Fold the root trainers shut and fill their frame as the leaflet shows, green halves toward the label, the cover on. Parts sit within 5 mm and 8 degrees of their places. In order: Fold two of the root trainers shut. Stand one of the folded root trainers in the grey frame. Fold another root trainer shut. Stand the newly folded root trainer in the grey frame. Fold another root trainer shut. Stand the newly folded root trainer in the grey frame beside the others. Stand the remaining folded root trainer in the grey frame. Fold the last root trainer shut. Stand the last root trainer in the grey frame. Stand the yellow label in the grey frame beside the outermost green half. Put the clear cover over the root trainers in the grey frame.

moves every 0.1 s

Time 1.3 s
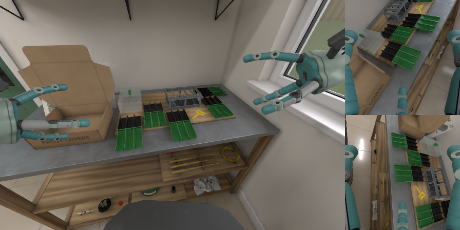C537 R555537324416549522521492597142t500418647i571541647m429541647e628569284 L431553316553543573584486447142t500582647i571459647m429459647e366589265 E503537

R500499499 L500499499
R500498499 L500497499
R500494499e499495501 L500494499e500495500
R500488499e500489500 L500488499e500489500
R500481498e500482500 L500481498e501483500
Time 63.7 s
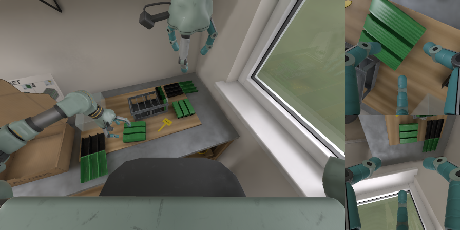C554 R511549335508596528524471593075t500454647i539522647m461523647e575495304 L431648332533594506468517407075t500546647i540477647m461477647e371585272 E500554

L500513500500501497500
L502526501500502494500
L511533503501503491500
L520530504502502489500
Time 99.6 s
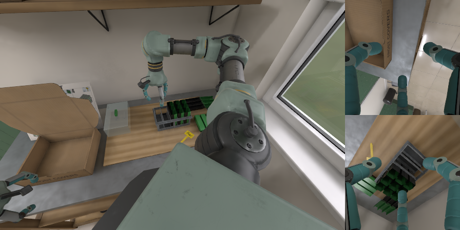C548 R485606370500599489459510591075t500454647i539522647m461523647e555549363 L382619267484595528572531438075t500546647i539477647m461477647e379573182 E443548

R572536536493507496500
R574534534493506496500
R575533531493506496500
R576532529493507496500
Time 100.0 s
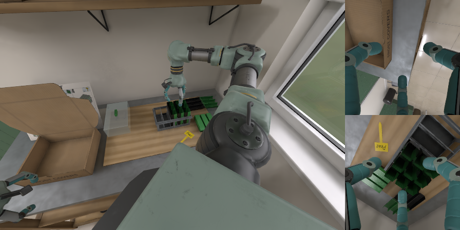C548 R509618382503598480466520592075t500454647i539522647m461523647e568554358 L382619267484595528572531438075t500546647i539477647m461477647e379573182 E443548

R577532527493507495500
R578534525493507495500
R579539522493506496500
R576545519494506496500
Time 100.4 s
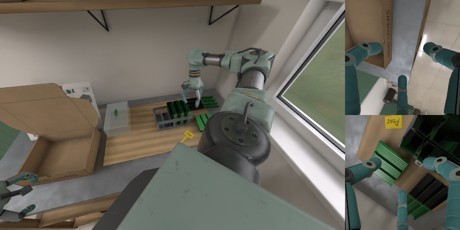C548 R535630391506595471475530592075t500454647i539522647m461523647e574556354 L382619267484595528572531438075t500546647i539477647m461477647e379573182 E443548

R560551513496504497500
R540553508498503498500
R519543503
R506528501
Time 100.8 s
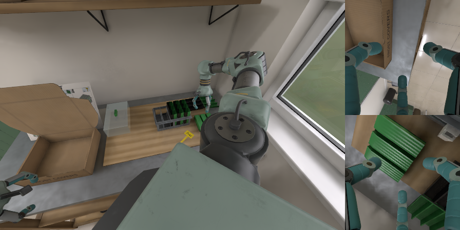C548 R551647394507594466480535592075t500454647i539522647m461523647e570558356 L382619267484595528572531438075t500546647i539477647m461477647e378573182 E443548

R500513499
hold
hold
hold
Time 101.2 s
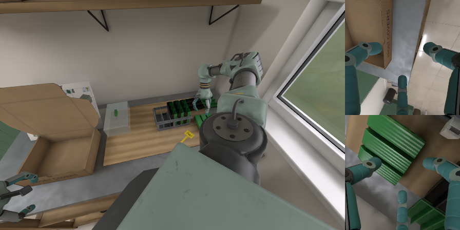C548 R551651394507594466480534592075t500454647i539522647m461523647e568559357 L382619267484595528572531438075t500546647i539477647m461477647e379573182 E443548

hold
hold
hold
hold
R498497497
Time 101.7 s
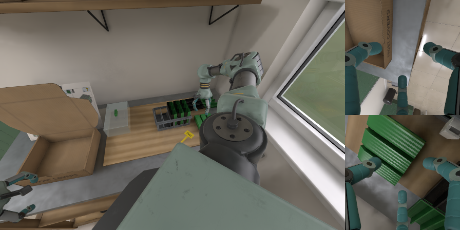C548 R551651394507594466480534592075t500454647i539522647m461523647e568559357 L382619267484595528572531438075t500546647i539477647m461477647e379573182 E443548

R498497497
R498497497
hold
hold
hold
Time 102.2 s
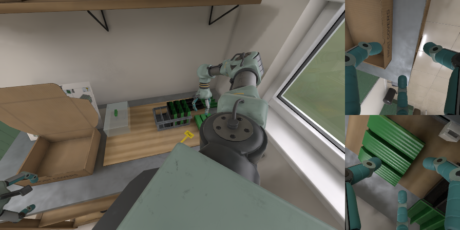C548 R550651394507594466480534592075t500454647i539522647m461523647e568559357 L382619267484595528572531438075t500546647i539477647m461477647e379573182 E443548

R501510499498499499500
R502521498496499498500
R503528490493499498500
R505526481493500498500
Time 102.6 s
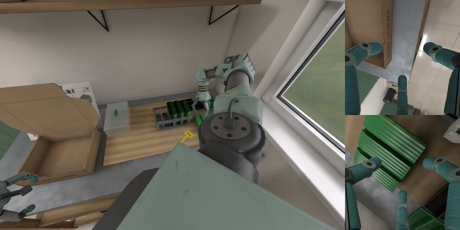C548 R551658393509592462480539590075t500454647i539522647m461523647e563561360 L382619267484595528572531438075t500546647i539477647m461477647e379573182 E443548

R507517473493500498500
R507509470493500498500
R505505476491500498500
R503504484490500498500
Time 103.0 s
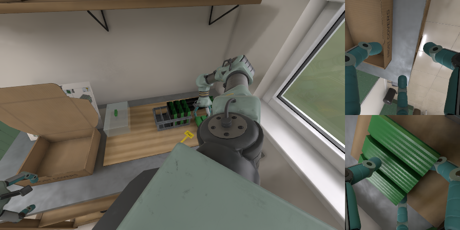C548 R553662384511588454481548586075t500454647i539522647m461523647e562563360 L382619267484595528572531438075t500546647i539477647m461477647e378573182 E443548

R502495491493500499500
R501482491498500500500
R503464485503500501500
R505453475506500502500
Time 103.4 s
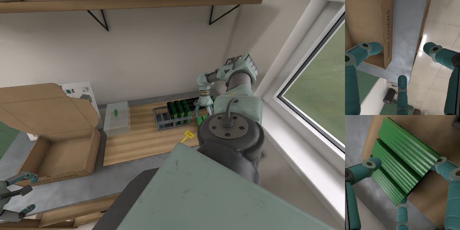C548 R554656381511587451481550584075t500454647i539522647m461523647e565562358 L382619267484595528572531438075t500546647i539477647m461477647e379573181 E443548

R509449464508500502500e564470463 Le500501501
R510452456508500502500
R512461449509500501500
R511470444508500502500
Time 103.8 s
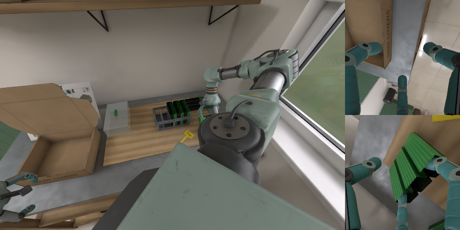C548 R557641368510591460480541589075t500454647i539522647m461523647e586552346 L382619267483595528572531438075t500546647i539477647m461477647e378573182 E443548

R511482443508500502500
R510491446507500502500e535487458
R508497459505500502500
R505500474
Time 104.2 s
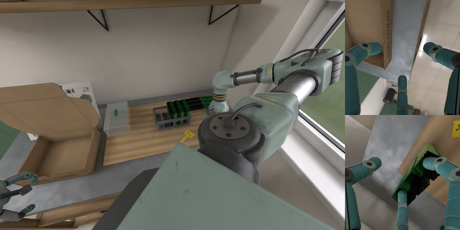C548 R560638352508594468479533592075t500454647i539522647m461523647e599546331 L382619267484595528572531438075t500546647i539477647m461477647e378573182 E443548

R503500488501500501500
R501500495
hold
hold
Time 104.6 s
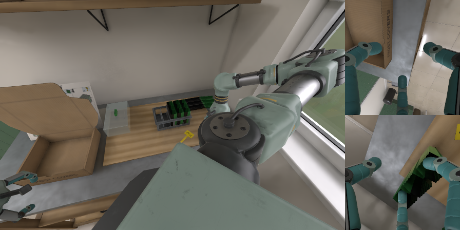C548 R560638350507595468479533592075t500454647i539522647m461523647e601545329 L382618267484595528572531438075t500546647i539477647m461477647e378573182 E443548

hold
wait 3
R501499499
hold
hold
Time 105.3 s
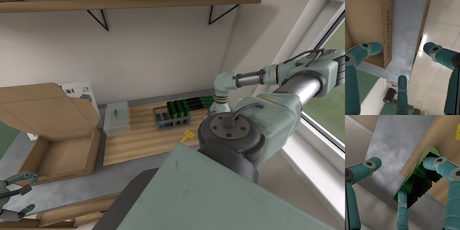C548 R561639350507595468479533592075t500454647i539522647m461523647e601545329 L382619267484595528572531438075t500546647i539477647m461477647e378573182 E443548

R501499499
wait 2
R500500501t500509500i493496500m507496500
R499501503t500512500i490494500m510494500
R498502506t500512500i489494500m511494500
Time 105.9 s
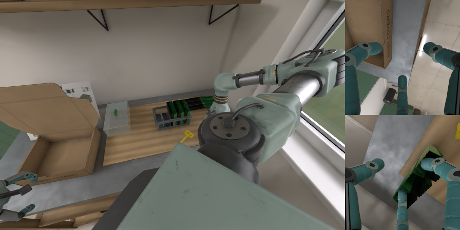C548 R561639351507595468479533592063t500461647i534520647m465520647e601546329 L382618267484595528572531438075t500546647i539477647m461477647e378573182 E443548

R497502507500501500500t500513500i489494500m511494500
R498503506t500503499i497498499m503498499
R499502504t500504498i494497497m507497497
R500496502500502500500t500506497i489495496m512495496
